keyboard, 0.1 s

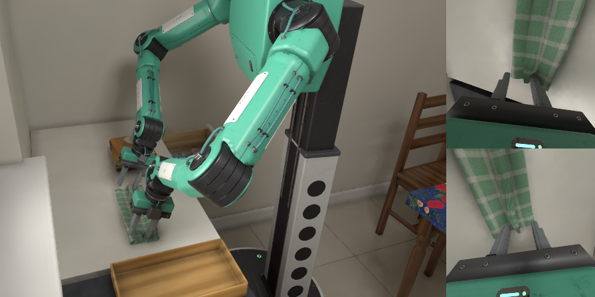R -264 819 1194, -35 93 -12, -88 -37 -29, 41. L -182 819 955, -35 93 -11, 89 36 29, 40. Base. Camera 1633, 3 49 87, 100 -7 0

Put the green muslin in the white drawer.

R> r3 i1 l3 z5 L> r2 i1 l3 z6
